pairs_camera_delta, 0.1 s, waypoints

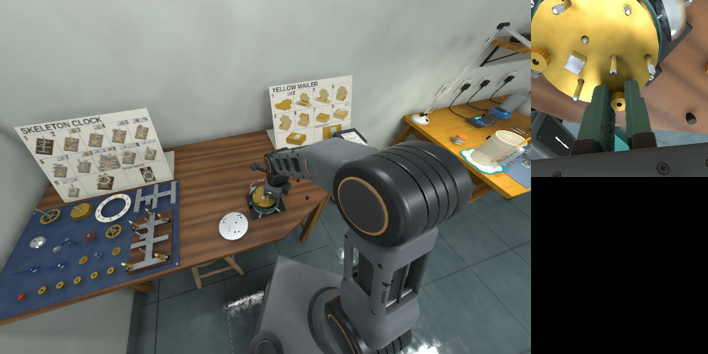R 38 70 668, 0 61 79, 47 -70 54, 13. Base. Head 17 52. Camera 643, 0 -61 -79

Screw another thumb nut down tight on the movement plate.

position x=+0 y=+0 z=-1 rotation rx=+0.0 ry=+14.4 rz=+18.9 grip=+10 | base forward=+0 left=+0 turn_left=+0.0 | head pan=-0.2 tilt=-0.1
